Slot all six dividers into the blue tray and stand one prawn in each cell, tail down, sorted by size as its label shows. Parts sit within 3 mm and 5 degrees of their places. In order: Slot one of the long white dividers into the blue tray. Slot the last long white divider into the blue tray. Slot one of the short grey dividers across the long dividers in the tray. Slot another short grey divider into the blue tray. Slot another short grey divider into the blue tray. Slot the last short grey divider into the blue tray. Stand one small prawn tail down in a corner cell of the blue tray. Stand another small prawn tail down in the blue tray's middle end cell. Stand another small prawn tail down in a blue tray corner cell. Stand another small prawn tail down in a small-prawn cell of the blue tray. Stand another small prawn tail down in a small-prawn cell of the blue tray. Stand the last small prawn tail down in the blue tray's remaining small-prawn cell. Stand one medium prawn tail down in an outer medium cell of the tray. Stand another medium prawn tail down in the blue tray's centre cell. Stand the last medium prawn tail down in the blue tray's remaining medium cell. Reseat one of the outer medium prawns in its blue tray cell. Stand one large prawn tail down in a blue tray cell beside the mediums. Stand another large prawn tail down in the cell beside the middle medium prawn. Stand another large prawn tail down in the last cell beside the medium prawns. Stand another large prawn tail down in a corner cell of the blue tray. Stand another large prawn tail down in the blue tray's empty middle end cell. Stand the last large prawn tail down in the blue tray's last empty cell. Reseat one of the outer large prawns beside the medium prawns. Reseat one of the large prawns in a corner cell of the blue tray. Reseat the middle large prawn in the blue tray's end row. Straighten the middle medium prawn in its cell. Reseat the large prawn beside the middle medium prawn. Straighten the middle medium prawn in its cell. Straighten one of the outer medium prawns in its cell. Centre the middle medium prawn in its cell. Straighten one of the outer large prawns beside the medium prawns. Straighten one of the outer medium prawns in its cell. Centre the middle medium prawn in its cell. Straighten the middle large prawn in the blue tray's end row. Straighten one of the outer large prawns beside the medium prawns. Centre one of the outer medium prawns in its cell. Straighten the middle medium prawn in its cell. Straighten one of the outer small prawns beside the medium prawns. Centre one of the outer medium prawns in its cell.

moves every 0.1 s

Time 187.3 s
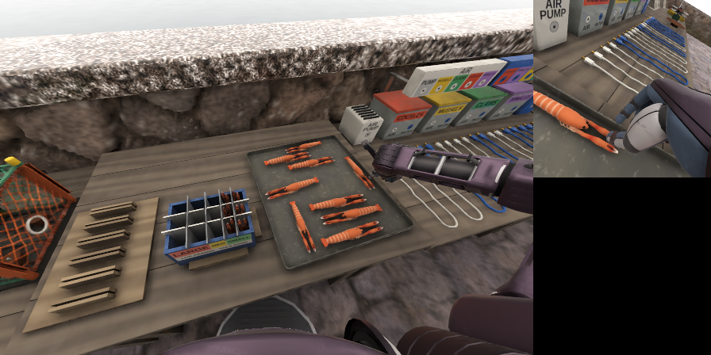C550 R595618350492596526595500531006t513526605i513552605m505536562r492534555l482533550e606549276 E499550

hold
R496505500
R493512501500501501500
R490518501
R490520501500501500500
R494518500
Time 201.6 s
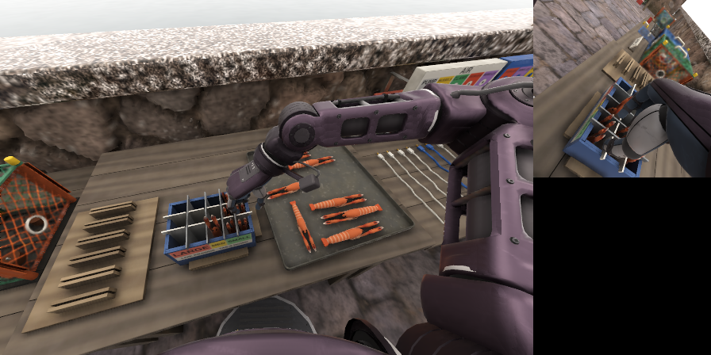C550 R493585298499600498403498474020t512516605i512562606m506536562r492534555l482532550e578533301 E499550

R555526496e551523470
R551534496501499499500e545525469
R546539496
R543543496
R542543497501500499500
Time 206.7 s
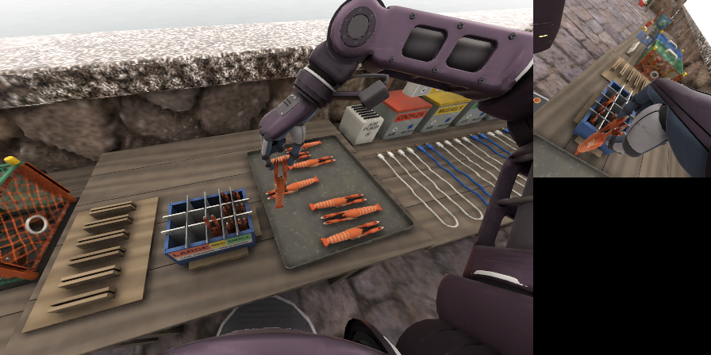C550 R504557307504599490404501473013t512521605i513557605m506537558r492535551l482533546e586525292 E499550

R434490497494500499500e446484527
R433498497494501499500e443489525
R434501497495501499500e442492521
R441501497496501499500e447496516
R449501497496501500500e453499511
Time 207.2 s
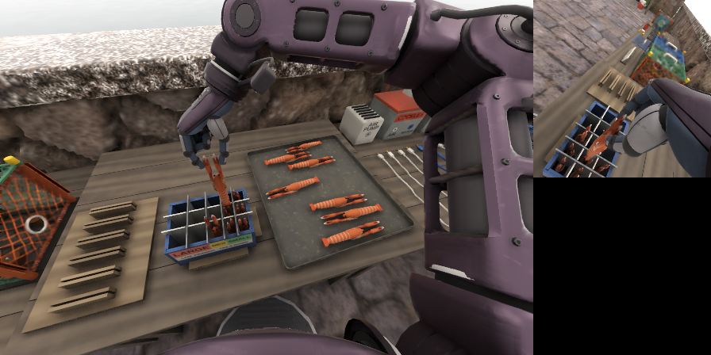C550 R474556305506598481403501474013t512521605i513557605m506537558r492535551l482533546e558519303 E499550

R463501498497501500500e466500507
R477501499e478499503
R489500499e490501502
Re497501501
hold
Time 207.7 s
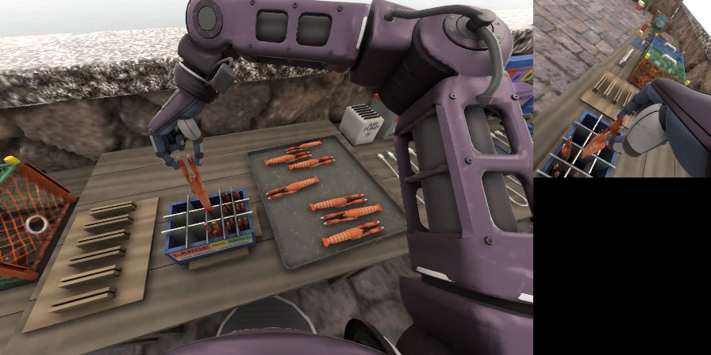C550 R465556305506597479403500475013t512521605i513557605m506537558r492535551l482533546e548519305 E499550

hold
hold
R500498499504500501500
R501496498509500503500
R502493497516500506500
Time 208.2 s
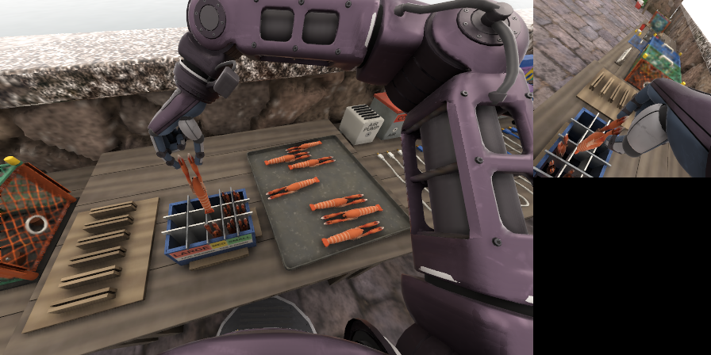C550 R465555305503599486403500475013t512521605i513557605m506537558r492535551l482533546e550518304 E499550

R503496496521500507500e518482487
R503513497516500505500e514490492
R501531498e507504500
R499535500e502511506
R498526500500500500500
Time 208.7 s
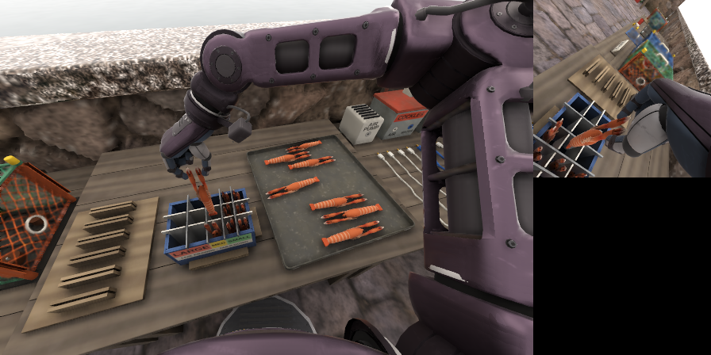C550 R466565305498600504403499474013t512521605i513557605m506537558r492535551l482533546e555516302 E499550

R499513499
hold
hold
hold
hold
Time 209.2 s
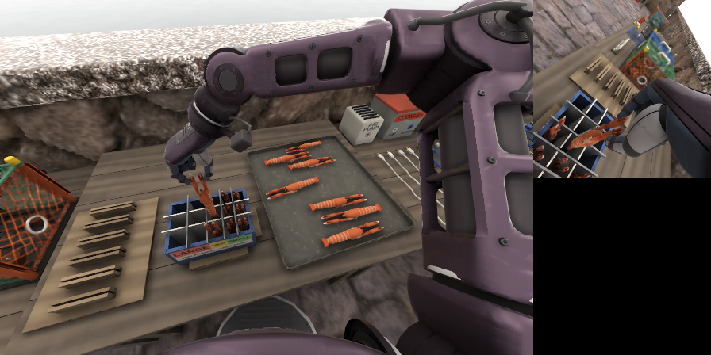C550 R466567305497600504403499474013t512521605i513557605m506537558r492535551l482533546e555517303 E499550

R499506500
R499514499501500500500
R499525499502500501500
R499532498503500501500
R500538499504500501500e496508504
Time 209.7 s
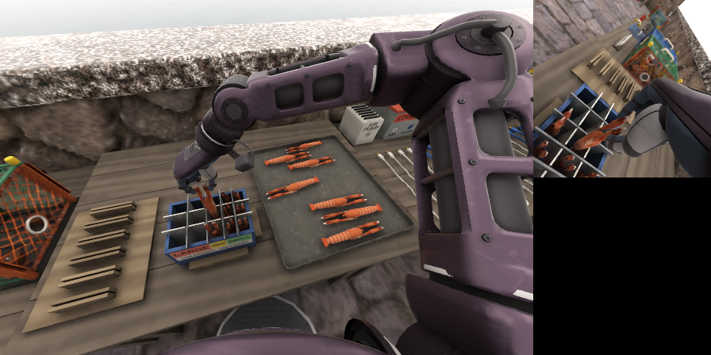C550 R466578305496600507403498474013t512521605i513557605m506537558r492535551l482533546e554520305 E499550

R500540499504500501500e494506503
R499537498503500501500e492506504
R499533498503500501500e491505504
R499524499e493503503
R500515499e495502501
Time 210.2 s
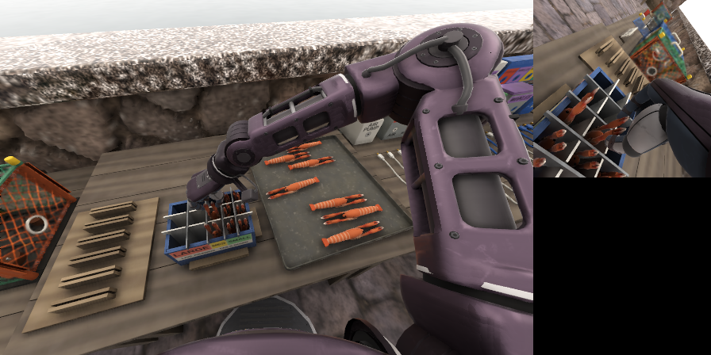C550 R466594305495599511403498474013t512521605i513557605m506537558r492535551l482533546e551523307 E499550

R500506499e498501500
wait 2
R499501500
hold
R499500500
R499498499
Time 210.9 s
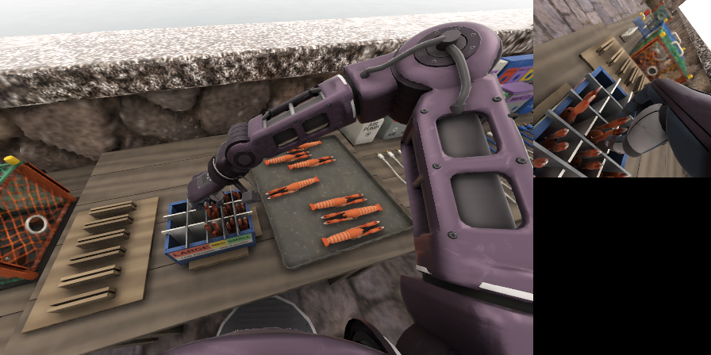C550 R466594305495599511403498474013t512521605i513557605m506537558r492535551l482533546e550522307 E499550

R500497499
R500498498
R500500498
R499503499
R499503499
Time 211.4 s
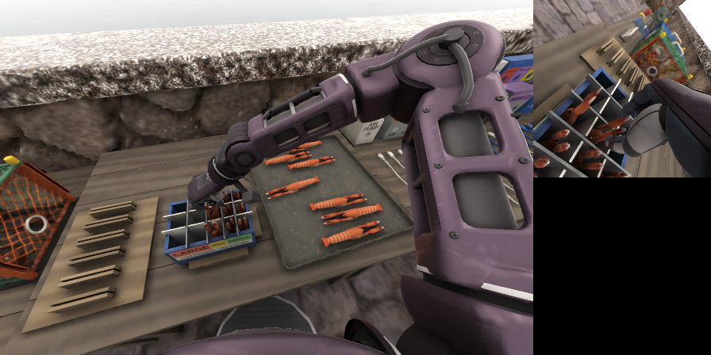C550 R466594305495599511403498474013t512521605i513557605m506537558r492535551l482533546e550522307 E499550

hold
hold
hold
R498501502
R498501504t501504499i501496499
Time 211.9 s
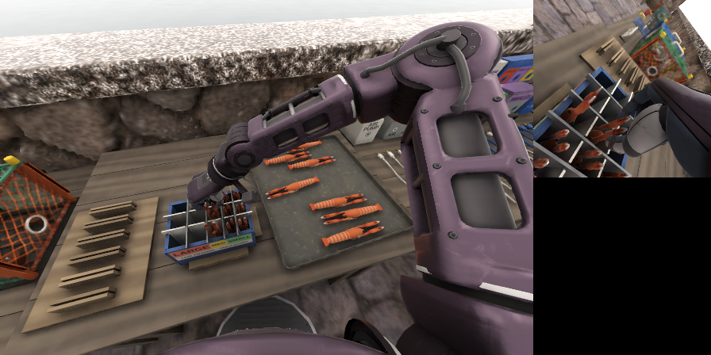C550 R466594305495599511403498474013t512521605i513557605m506537558r492535551l482533546e550522307 E499550

Rt500501500i500499500
Rt500499500i500501500
Rt500497500i500503500
Rt500495500i500505500
Rt500494500i500506500m500500502r500500502l500500501
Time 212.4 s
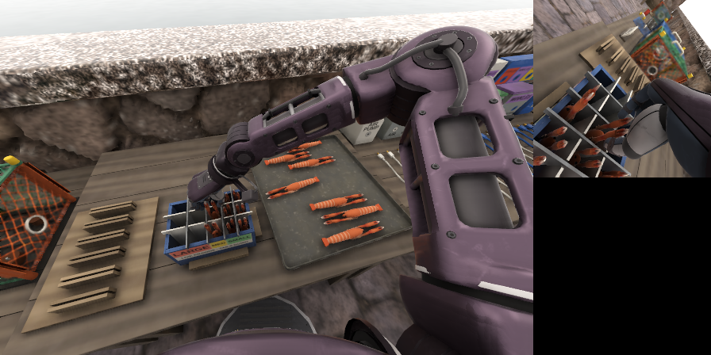C550 R466594306495599511403498474019t512517605i513561605m506537558r492535551l482533546e550523307 E499550

Rt500496500i500503500m500500503l501499502
Rt500499500i500501500m500500504l501499502
R499498499r500500502l500500501
R499492499l500500501
R499485500l500500501
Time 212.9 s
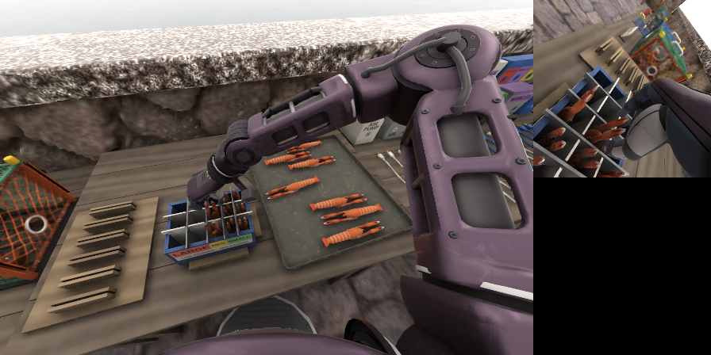C550 R466593306495599511403498474022t512515605i513564605m506537562r492534554l482533549e551523307 E499550

R499475501r500500501l501500501
R499469503e507492496
R498471504l500500501e505493496
R497479505e502496498
R497489504e501499499
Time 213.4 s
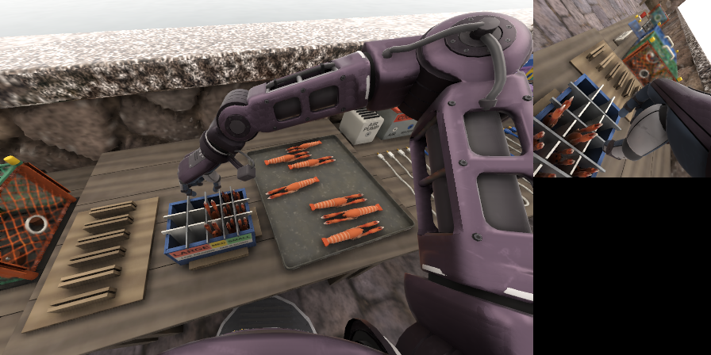C550 R466580308495599511403498474022t512515605i513564605m506537562r492534555l482532550e553520305 E499550

hold
hold
hold
hold
hold
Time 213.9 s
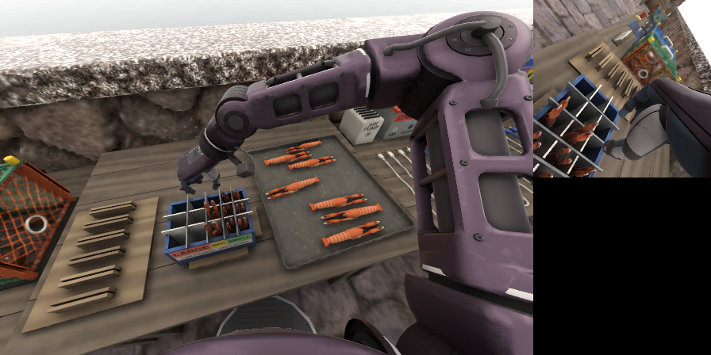C550 R465580308495599511403498474022t512515605i513564605m506537562r492534555l482532550e553520305 E499550

R499505498497499499500
R499511497495499497500
R500518496492499496500
R500522496492499496500
R500523497494500497500
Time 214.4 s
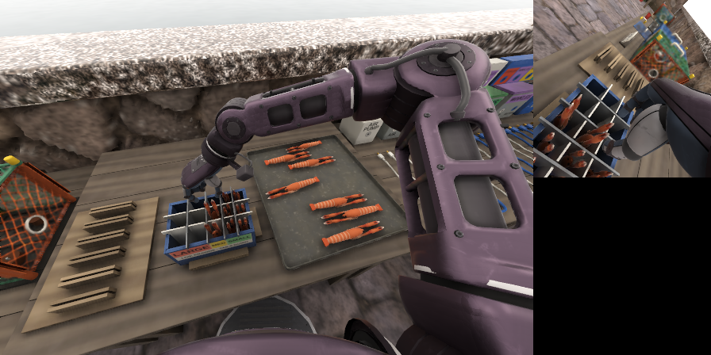C550 R466587307499600501404500473022t512515605i513564605m506537562r492534555l482532550e552526308 E499550

R499521498e495510504
R499517499e496507503
R499513499e498505502
R500508499e499503501
R499503499e499500500
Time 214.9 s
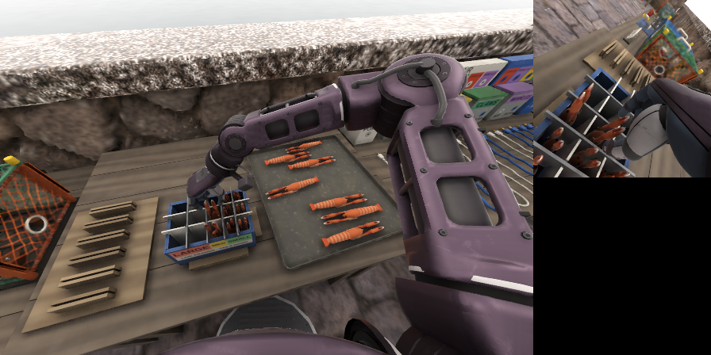C550 R466594306500600500404500473022t512515605i513564605m506537562r492534555l482532550e550530309 E499550

R499500499
Rt501506500i500495500
hold
Rt500505500i500495500
Rt500505500i500495500
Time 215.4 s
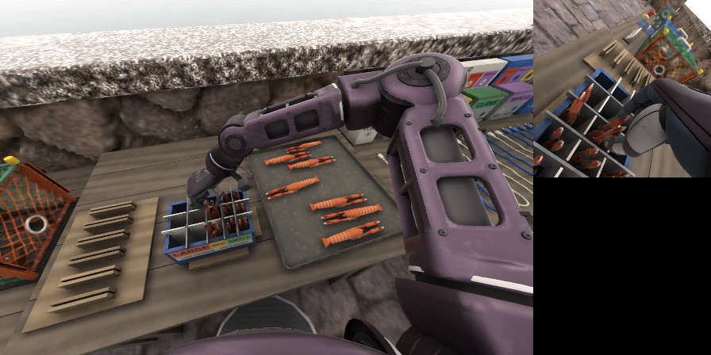C550 R466594306500600500404500473014t513520605i513559605m506537562r492534555l482532550e550530309 E499550

Rt500505500i500495500
Rt500503499i500497499
Rt501505499i501495499m500500498r500500498l501501498
Rm500500497l501500498
Rt500507499i501494499r500500498l501500498
Rm500500498r500500498l500500498
hold
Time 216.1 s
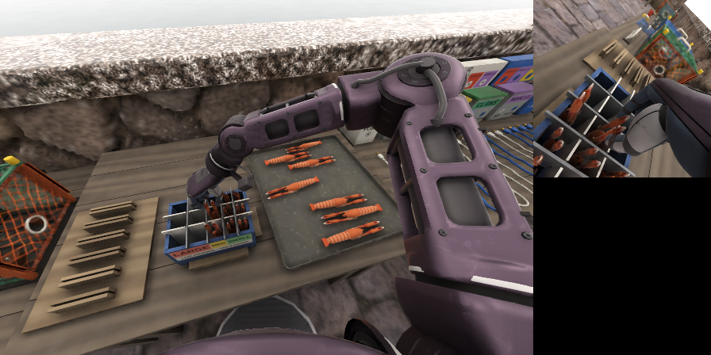C550 R466594306500600500404500473012t512522605i513558606m506537559r492534552l482533547e550530309 E499550

hold
R499494498
R500486497
R500471497
R500460498m500500499r500500499l500501499e506482493
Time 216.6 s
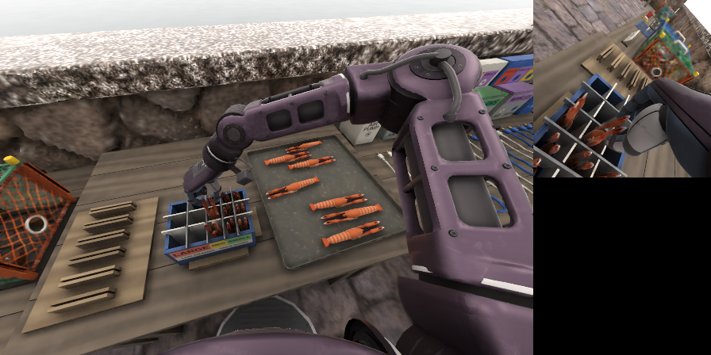C550 R466587306500600500404500473012t512522605i513558606m506537558r492534552l482533547e551527308 E499550

R499452499e505479491
R499452499e504480491
R499459499e502484493
R499471499e501489495
R499484499e500494497
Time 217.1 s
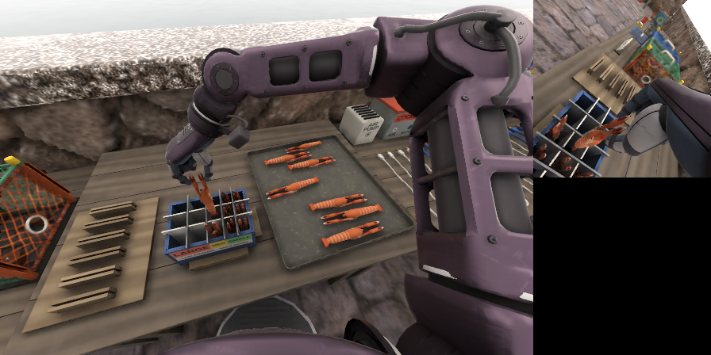C550 R466568306500600500404500473012t512522605i513558606m506537557r492534551l482534546e553519305 E499550

Re500498499
hold
hold
hold
R499506499
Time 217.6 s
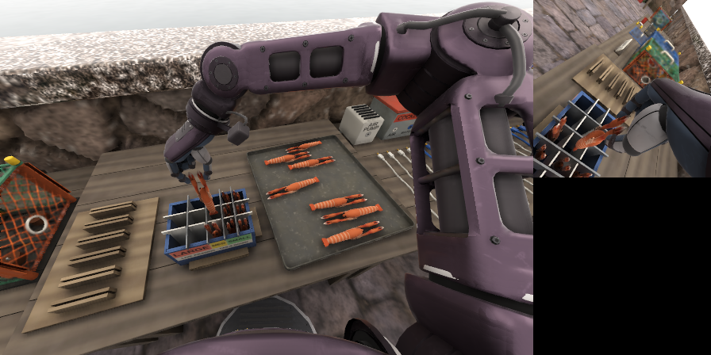C550 R466567306500600500404500473012t512522605i513558606m506537557r492534551l482534546e553518304 E499550

R499514499t501506499
R499525499501500501500
R500534498502500501500e500509504
R500539498503500501500e498510504
R500540497e496511505
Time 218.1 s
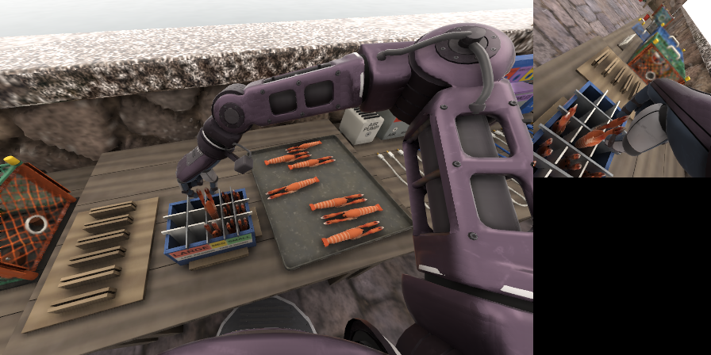C550 R466582306499600503404500473013t513522605i513558606m506537557r492534551l482534546e553522306 E499550

R500538497502500500500e495511505
R500533498502500500500e495510505
R500524499e496507503
R499515499
hold
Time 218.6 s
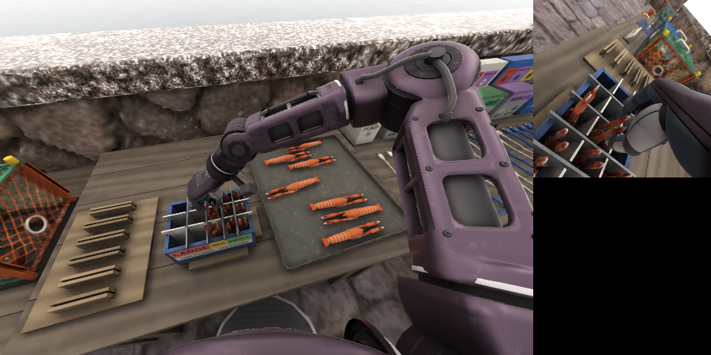C550 R466594305499600504404500473012t513522605i513558606m506537557r492534551l482534546e550527308 E499550

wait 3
Rt501503499i500497499
Rt500499500i500499500
Rt500498500i500502500
Rt500496500i500504500
Rt500493500i500507500m500500501r500500501l500500501
Ri500505500m500500503r500500502l500499502
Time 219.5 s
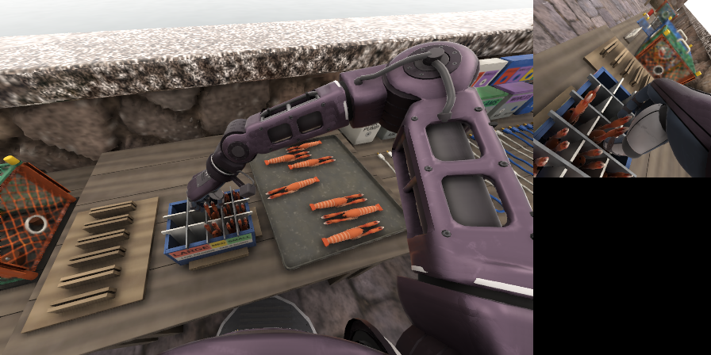C550 R466595305499600504404500473019t513517605i513562605m506537558r492534551l482534546e550527308 E499550

Rt500497500i500502500m500500504r500500503l500499503
Rr500500502
R499496499r500500502
R499489499t500501500m499500501l501500501
R499479500r500500501
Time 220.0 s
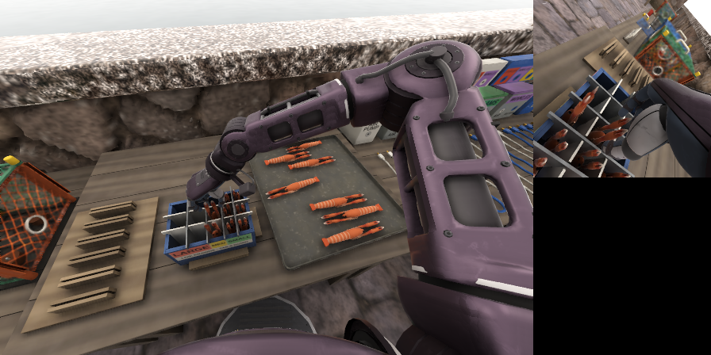C550 R466593305499600505404500473023t513514605i513564605m506537562r492534555l482533549e551526308 E499550

R499471502
R498470504
R498475505e502492497
R498484504e501494498
R498492503e500497499
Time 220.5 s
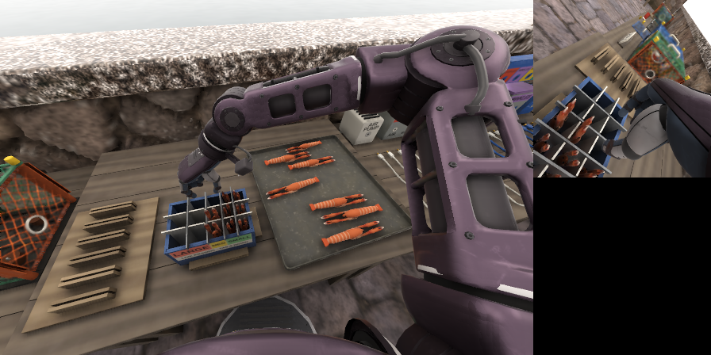C550 R466581307499600505404500473023t513515605i513564605m505536562r492534555l482533550e552523306 E499550

hold
hold
hold
R500505494502499501500
R501510490503499501500
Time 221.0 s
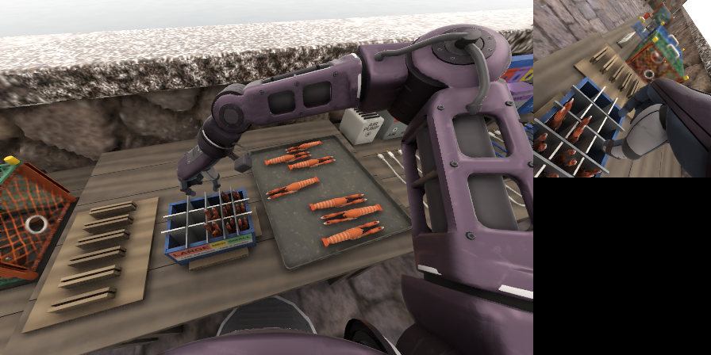C550 R466581307499600505404500473023t513515605i513564605m505536562r492534555l482533550e552523306 E499550

R503516485505500501500
R503520484505500501500
R502522487504499501500
R501521494e493498500
R500518498
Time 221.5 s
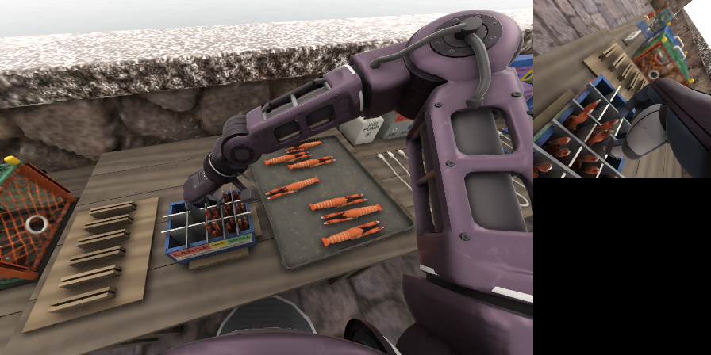C550 R467590302497599512404500472023t513515605i513564605m505536562r492534555l482533550e551520306 E499550

R499515499
R499509499
hold
hold
Rt500506500i500495500
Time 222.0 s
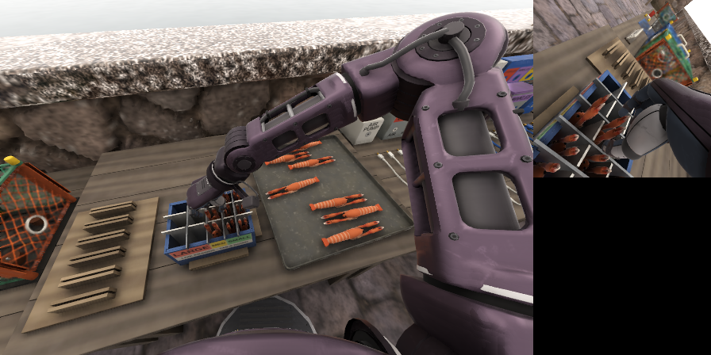C550 R467595302497599512404500472022t513515605i513564605m505536562r492534555l482533550e549521306 E499550

hold
Rt500506500i500495500
Rt500506500i500494500
Rt500506500i500494500
Rt500503499i500497499
Rt500505498i500495498m500500499r500500499l500500499
Rm500500497r500500497l500500498
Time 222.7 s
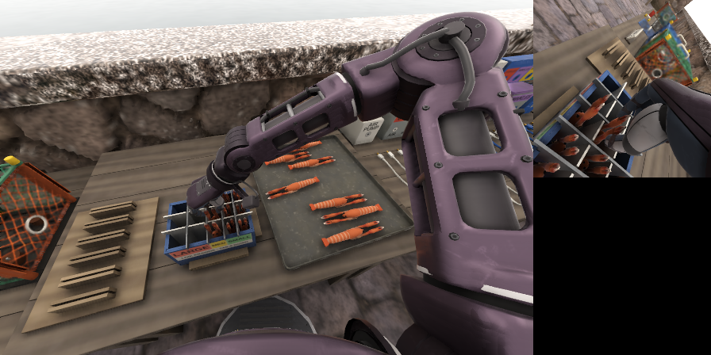C550 R467594302497599512404500472013t513522605i513558605m505537562r492534555l482533549e549520306 E499550

Rt501508499i501493499
R499500499m500500497r500500498l500500498
hold
hold
R498498503498500499500
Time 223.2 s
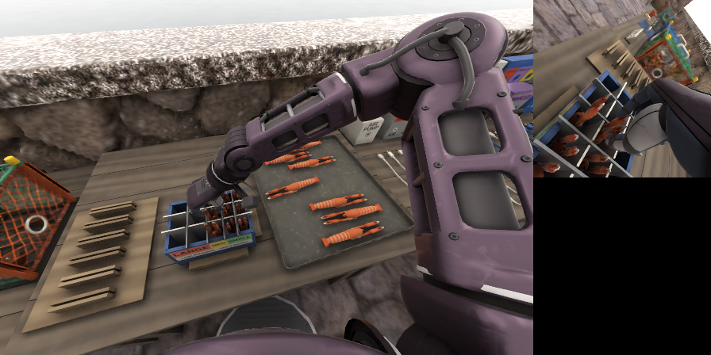C550 R467594302497599512404500472012t513523605i513558606m505537558r492534552l482533547e549521306 E499550

R497494507495500498500t500506498m500500499r500501499l500501499
R496489511492500498500
R497483511491500498500
R498472507
R498461502497500499500e504487495
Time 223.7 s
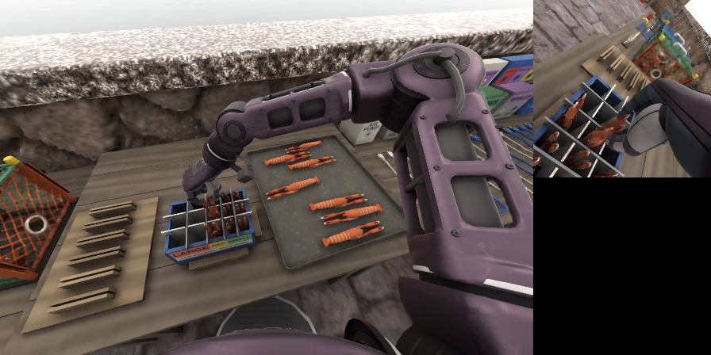C550 R466586306500600500404500472012t512522605i513558606m505537557r492535551l482534546e552527308 E499550

R499454498e503478491
R499454498
R499463498
R499473500
R499486500
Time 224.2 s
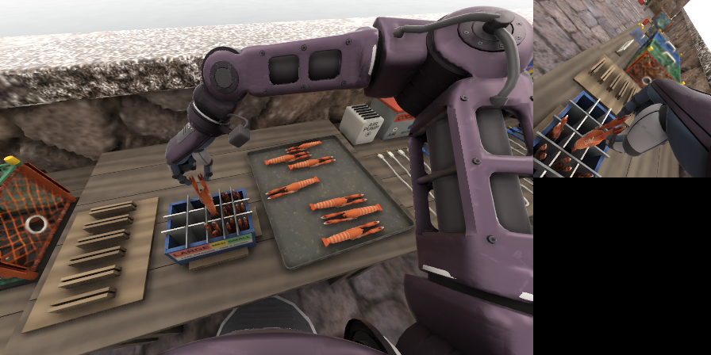C550 R466568306500600500404500472012t512522605i513558606m505537557r492535551l482534546e553519305 E499550

hold
R499499499
hold
hold
R499506499
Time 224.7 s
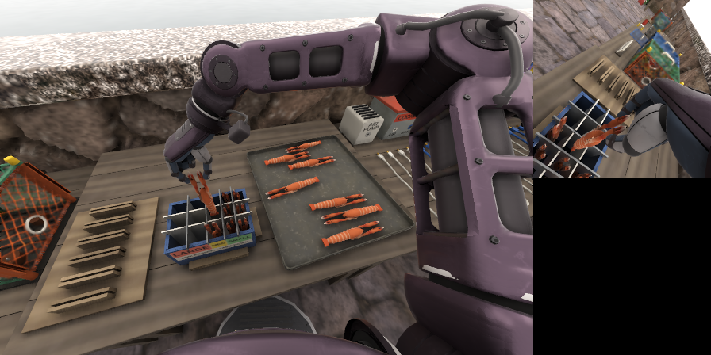C550 R466567306500600500404500472012t512522605i513558606m505537557r492535551l482534546e553519305 E499550

R499514499
R500525498501500501500
R500534498e501511505
R500539498501500502500e500512505
R500540498
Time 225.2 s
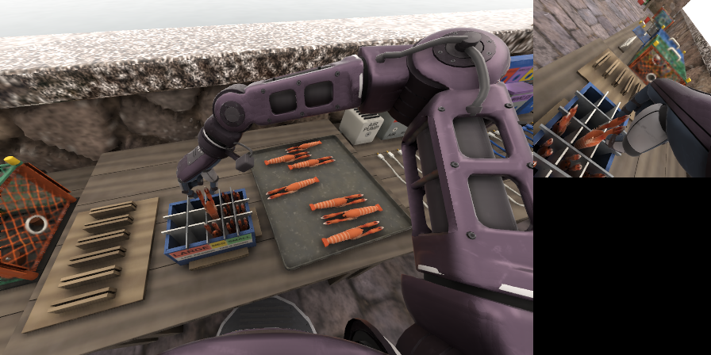C550 R466582306498600501404498472012t512522605i513558606m505537557r492535551l482534546e553523307 E499550

R500538498501500501500
R500534498501500501500
R500524498
R500514498
R500506499
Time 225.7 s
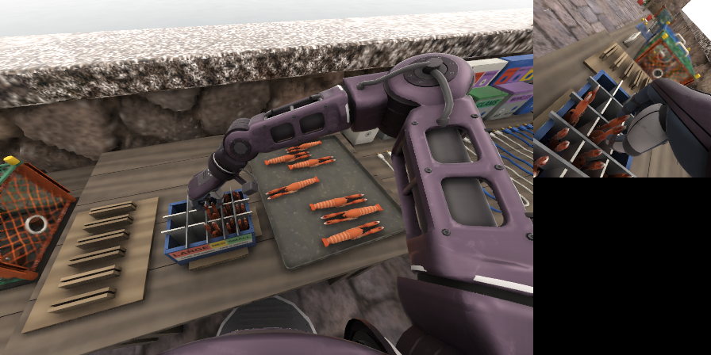C550 R466595305497600502404497472012t512522605i513558606m505537557r492535551l482534546e552530309 E499550

R499502499
hold
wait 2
R500501499t501505499i500495499
Rt500502500i500498500
Rt500499500i500501500
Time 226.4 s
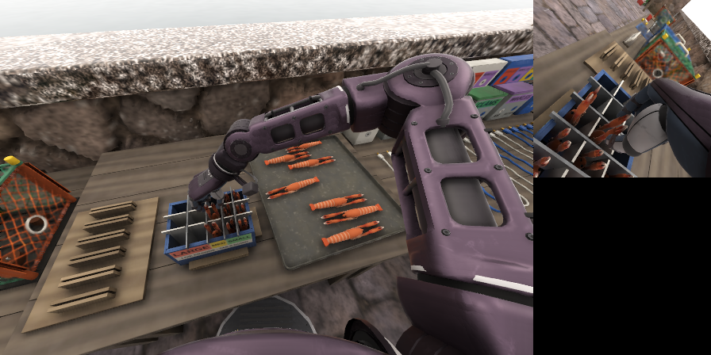C550 R467595305497600502404497472013t512522605i513559606m505537557r492535551l482534546e552530309 E499550

R499500499t500497500i500503500
Rt500495500i500505500
Rt500493500i500505500m500500502r500500502l500500501
Rt500495500i500503500m500500504
Rm500500504l500500502
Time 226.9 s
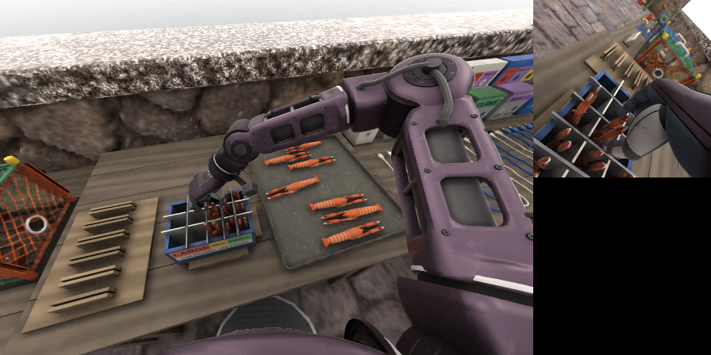C550 R467595305497600502404498472023t512515605i513564606m505536560r492535553l482534547e552530309 E499550

Rm500500503r500500502
hold
R499499499l500500501
R499493499i500499500m500500501r500499501l500500501
R499485500
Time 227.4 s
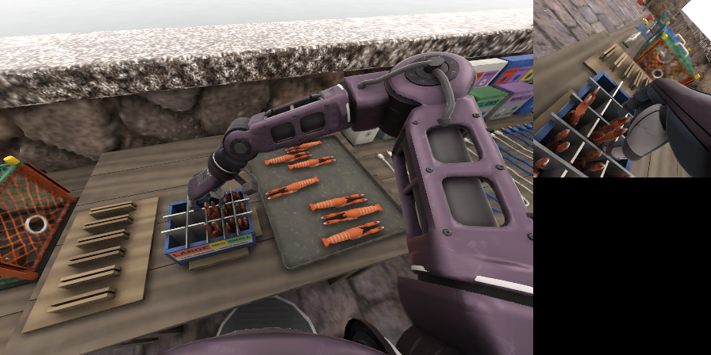C550 R466593305497600502404497472023t512514605i513564606m505536562r492534555l482534549e552530309 E499550

R499475501r500499501l501499502e503487495
R498469503
R498471504
R497478505
R498488504
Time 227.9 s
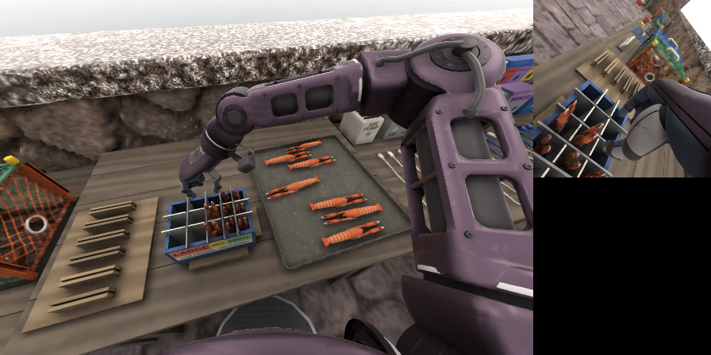C550 R466581307497600502404498472023t512514605i513564606m505536562r492534555l483533550e553525307 E499550

hold
hold
hold
hold
hold
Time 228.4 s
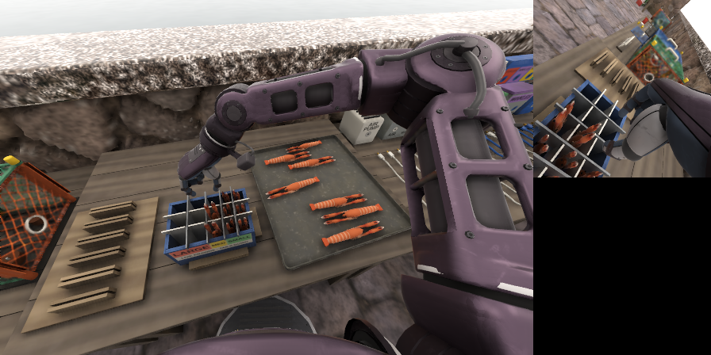C550 R466580307497600502404498472023t512514605i513564606m505536562r492534555l483533550e553525307 E499550

hold
hold
hold
R499500499
R500500501501501500500t501509500i500493500
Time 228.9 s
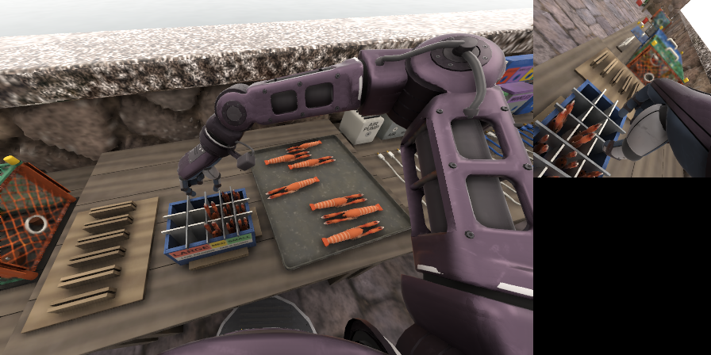C550 R466580307497600502404498472022t512515605i513564606m505536562r492534555l483533550e553525307 E499550

R505501508502504499500t501512500
R512502518503509498500t500505500i500493500
R521505532504516498500t500505500i500493500e515490493
R529509544505521497500t500503499i500494499l500500499e517488491
R533515551507524496500t500501499i500497499
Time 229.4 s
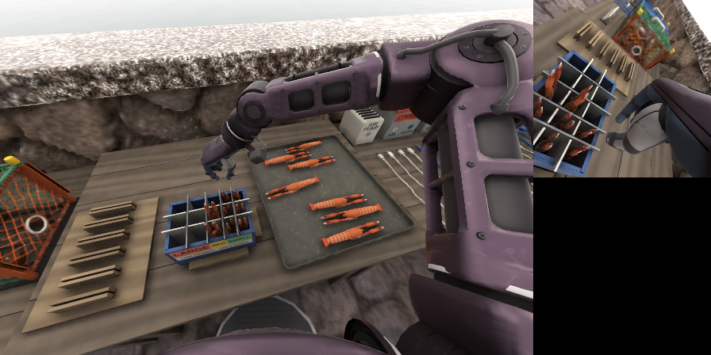C550 R476583322502600508400502495006t513526604i513552605m505536562r492534555l482533550e558521305 E499550

R534520553507525496500t500501500
R534523553507526496500
R534524553507525496500
R534524552508525495500l500500501e501507503
R533525552508525495500e505522508
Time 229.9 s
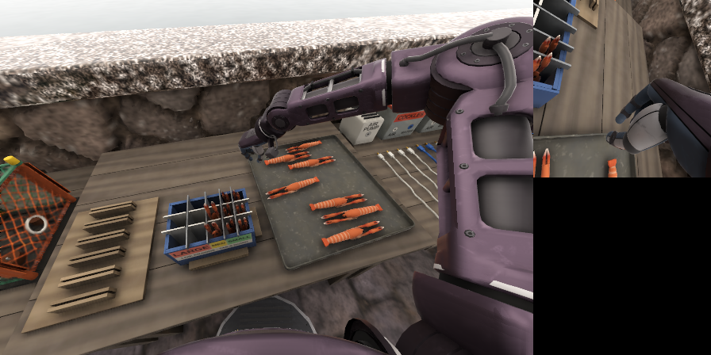C550 R493595349514598516408507538006t513526605i513552605m505536563r492534555l482533550e561521304 E499550

R534525553507526496500e507531510
R534526554507526496500e502534511
R534526554508526496500e495529510
R533525553508525496500e490531511
R532524553508525496500e485533511
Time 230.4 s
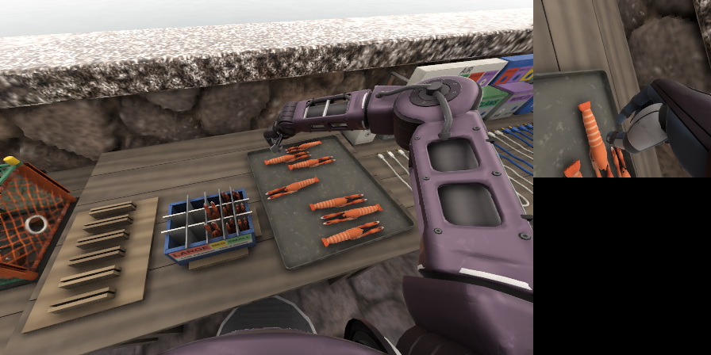C550 R511607375527595518433506574006t513526605i513552605m505536563r492534555l482533550e561536308 E499550

R532525552507525496500
R530524549507523496500
R526520542506520496500
R520515533505516497500
R514511523504511498500
